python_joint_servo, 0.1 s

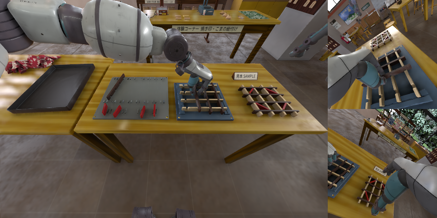R joints 125 90 -64 125 -97 80 -145, 593 -447 240, 0 0 -100, 100 0 0, 119, tips 21 -14 152, 30 130 154, 6 130 155. L joints 137 27 -106 108 98 -37 -2, 655 -140 43, 1 -5 -100, -18 98 -5, 0, tips 21 -45 153, 24 -69 155, 9 -55 82. Torso joints 286. Base. Head 3 52. Camera 251 3 420, 61 3 -79, 4 -100 0
right.servo_j([2.181, 1.573, -1.117, 2.178, -1.689, 1.397, -2.526])
right.gripper.move(0.119)
right.move_thumb(0.021, -0.014, 0.152)
right.move_index(0.030, 0.130, 0.154)
right.move_middle(0.006, 0.130, 0.155)
left.servo_j([2.393, 0.479, -1.858, 1.885, 1.704, -0.641, -0.041])
left.gripper.move(0.000)
left.move_thumb(0.021, -0.045, 0.153)
left.move_index(0.024, -0.069, 0.155)
left.move_middle(0.009, -0.055, 0.082)
torso.move(0.286)
base.move(0.000, 0.000, 0.000)
head.move(0.045, 0.909)

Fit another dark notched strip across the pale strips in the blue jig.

left.servo_j([2.392, 0.478, -1.859, 1.885, 1.703, -0.640, -0.040])
left.move_thumb(0.022, -0.052, 0.152)
left.move_index(0.026, -0.061, 0.153)
left.move_middle(0.009, -0.055, 0.081)
